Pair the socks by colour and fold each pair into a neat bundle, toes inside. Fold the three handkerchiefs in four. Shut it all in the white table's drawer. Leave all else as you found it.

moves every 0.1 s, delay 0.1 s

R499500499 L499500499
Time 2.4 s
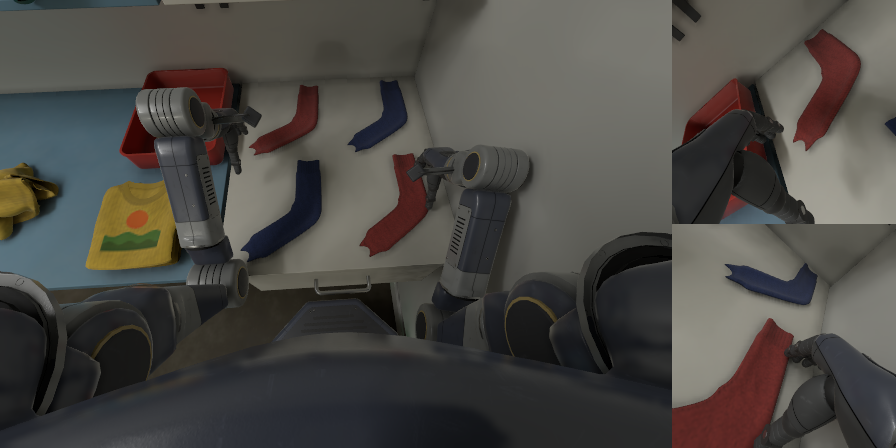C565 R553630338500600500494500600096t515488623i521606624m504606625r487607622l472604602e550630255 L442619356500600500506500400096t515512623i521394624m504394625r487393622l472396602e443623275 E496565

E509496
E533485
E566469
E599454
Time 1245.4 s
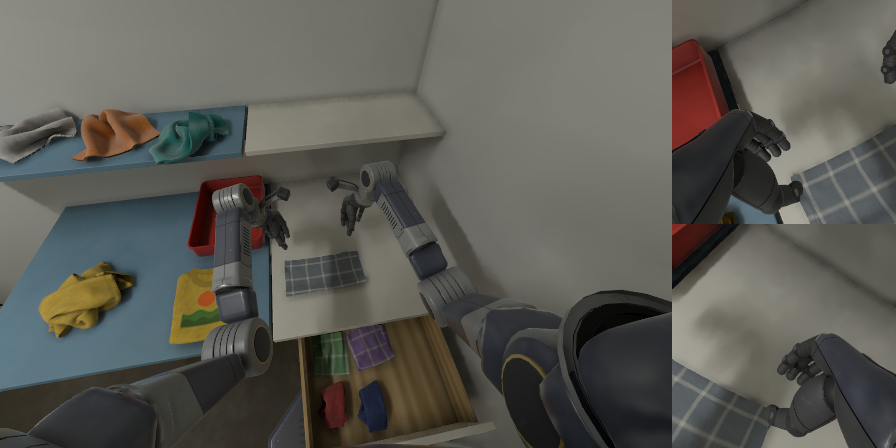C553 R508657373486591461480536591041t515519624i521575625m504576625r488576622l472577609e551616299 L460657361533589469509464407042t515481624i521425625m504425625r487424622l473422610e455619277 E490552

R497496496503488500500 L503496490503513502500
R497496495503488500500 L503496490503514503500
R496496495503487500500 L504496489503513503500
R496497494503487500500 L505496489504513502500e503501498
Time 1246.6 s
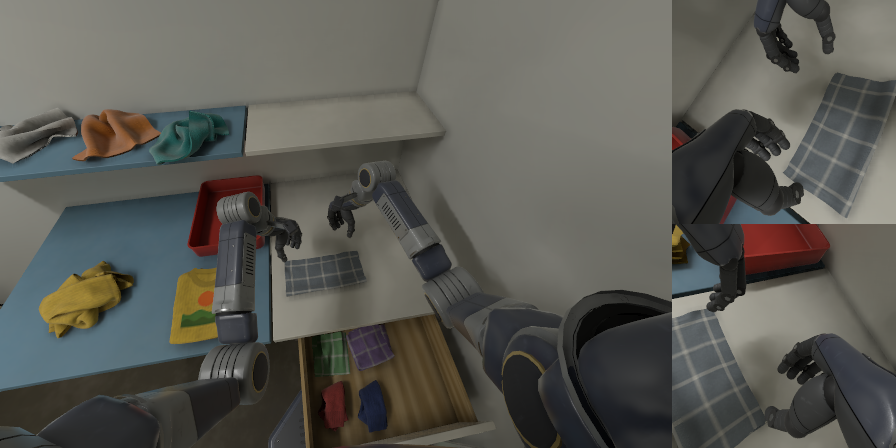C553 R504654368506596472433525570043t515518624i521576625m504577625r488577622l472578609e554616299 L466654350503596473458476412044t515483624i521424625m504424625r487424622l473422610e455623268 E490552

R494499493503487500500 L507500490504513503500
R494499492504486500500 L507499490504513502500
R494500491503487501500 L507500489504514501500
R494500491503487502500 L508501489505514500500
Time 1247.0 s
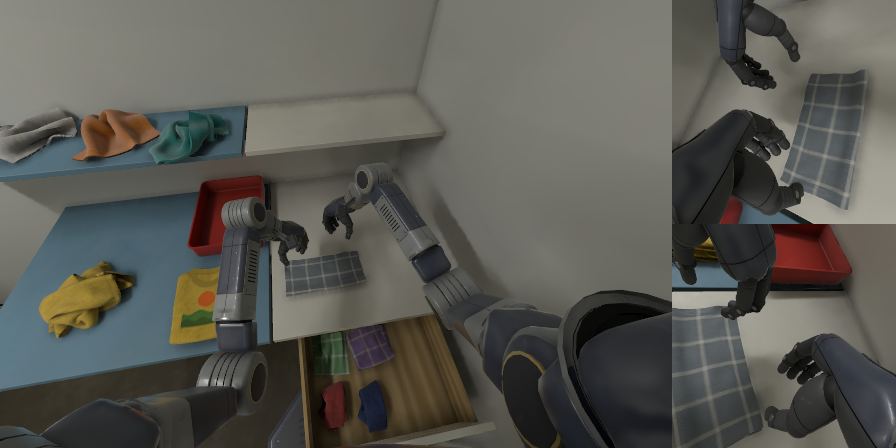C553 R501654366511597479420521556043t515518624i521576625m504577625r488577622l472578609e554616298 L469654346494597478442479422044t515483624i521424625m504424625r487424622l473422610e454625265 E490552

R493501490503487503500 L511501490506513499500
R491503489502487504500 L513503489506512499500
R490504488502487504500 L515504489506513499500
R490505488503487503500 L516505489505513498500
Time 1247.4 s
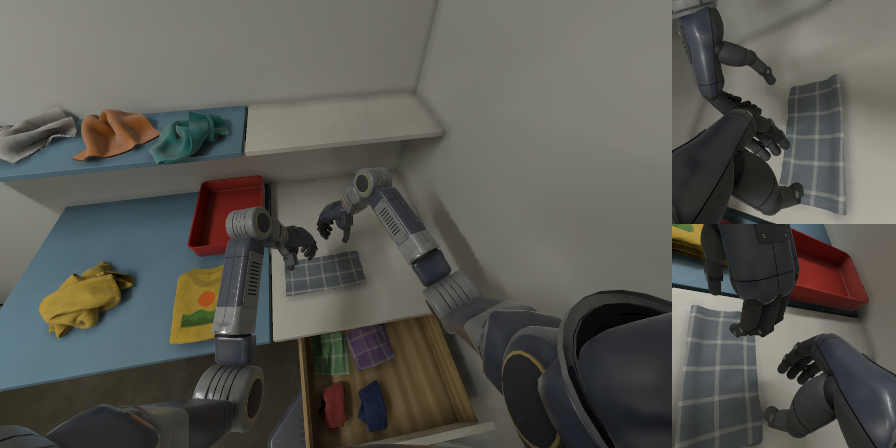C553 R498655362511598485409516539043t515518624i521576625m504577625r488577622l472578609e554617297 L474655342491599488427485434044t515483624i521424625m504424625r487424622l473422610e453627261 E490552

R489506488503487503500 L517506489505513498500
R488507487502487504500 L518507490506513498500
R489508487502487504500 L517509490506513498500
R490509488503486503500 L516509491506513499500
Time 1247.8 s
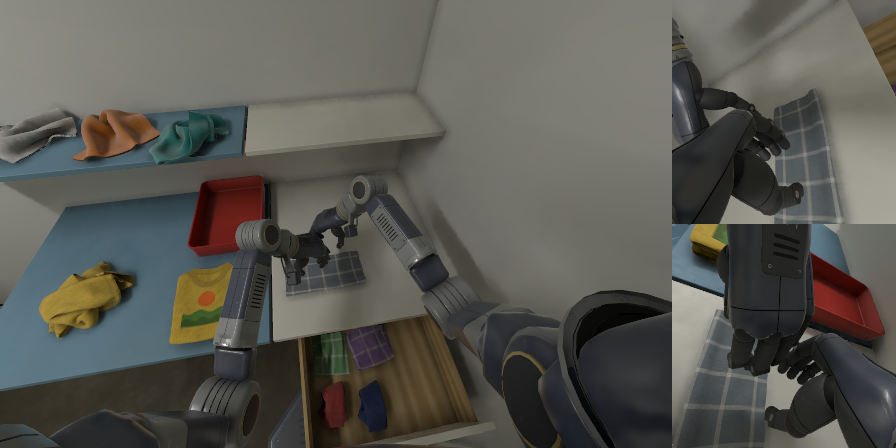C553 R493658357507599492402508518043t515518624i521576625m504577625r488577622l472578609e554619295 L483658338492600500413493451044t515483624i521424625m504424625r487424622l473422610e452629256 E490552

R491510489503486503500 L515510491506513499500
R492510490502487504500 L513511492506513498500
R493511492502487504500 L510512494506513498500
R495512494503488503500 L507511495506512499500
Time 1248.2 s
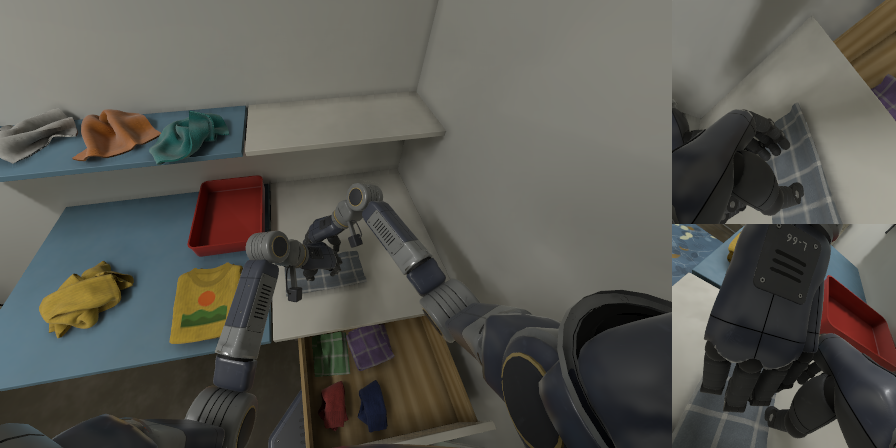C553 R489662354503600496400503500043t515518624i521576625m504577625r488577622l472578609e553620294 L489662335495599509405498467044t515483624i521424625m504424625r487424622l473422610e450630252 E490552

R497513496502490502500 L503513496505510499500
R499515496501493502500 L501516497503507499500
R500517498501496501500 L500518498501504499500
R500520499 L499519499
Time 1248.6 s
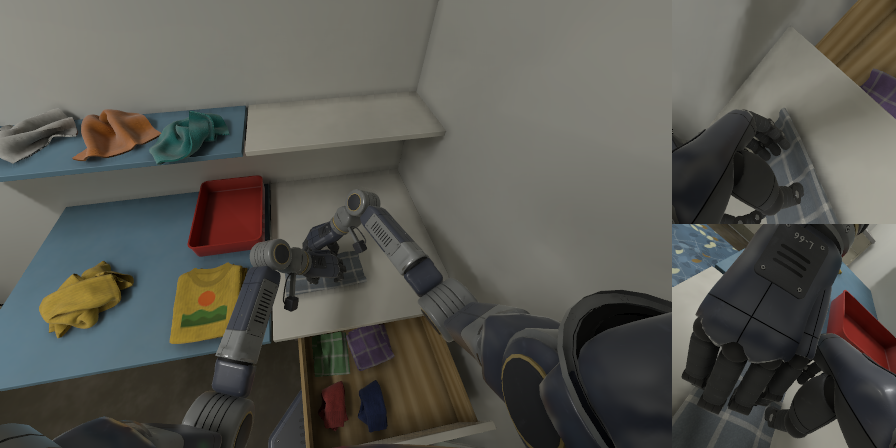C553 R488669352500600500401499483043t515518624i521576625m504577625r488577622l472578609e552620294 L491669334498599517401501483044t515483624i521424625m504424625r487424622l473422610e449630250 E490552

R499518499 L499518499
R499514498 L499514499
R500507498 L499507499
hold
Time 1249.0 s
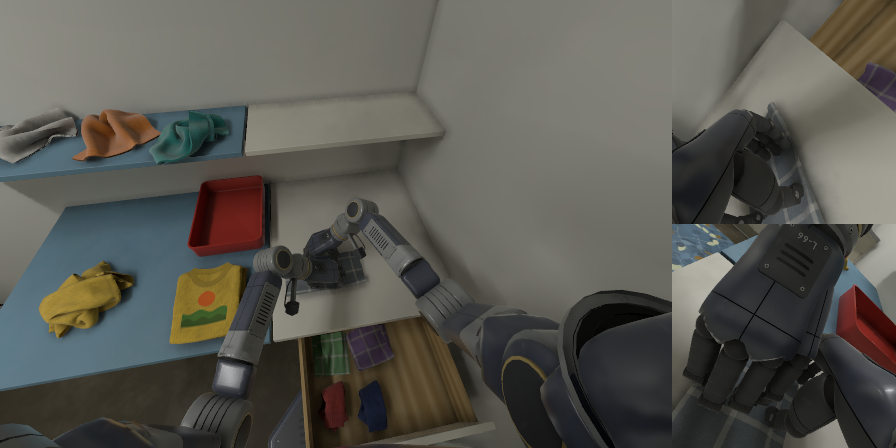C553 R488677352500600500401500483043t515518624i521576625m504577625r488577622l472578609e551620294 L491676334499599517401502484044t515483624i521424625m504424625r487424622l473422610e449630249 E490552

L500500498
hold
hold
hold
R499501499 L499501499
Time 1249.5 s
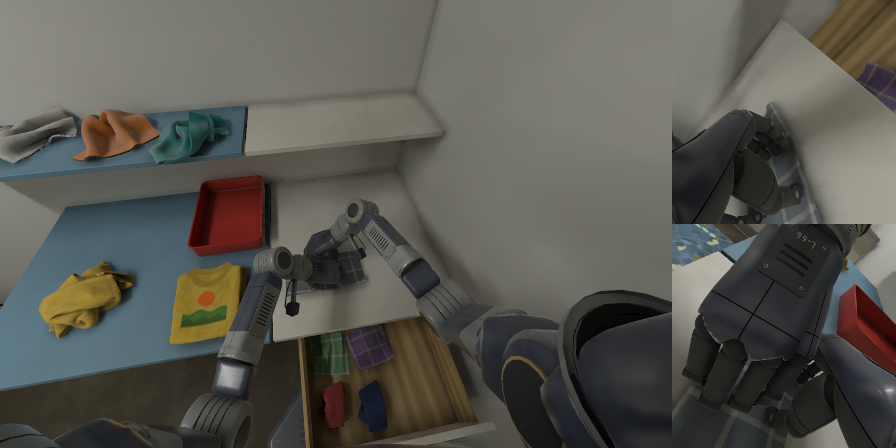C553 R488677352500600500401500483043t515518624i521576625m504577625r488577622l472578609e551620293 L491676334499599517401502484044t515483624i521424625m504424625r487424622l473422610e449630249 E490552

R499503499 L499502500
R500504498 L499502500
R500505498m499500500 L499502499
L499502499
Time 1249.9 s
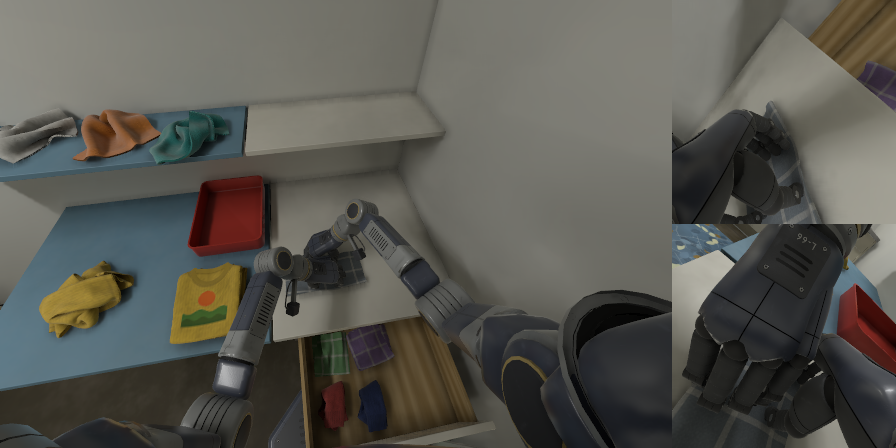C553 R488677353500600500401500483044t515518624i521576625m505576625r488577622l472578609e551620294 L491677335499599517401502484044t515483624i521424625m504424625r487424622l473422610e449630250 E490552

L499503500
hold
R500505498 L499504499
Rm500500501 Lt499500501i501499501
R500506498 L499503499
Lt499499501
hold
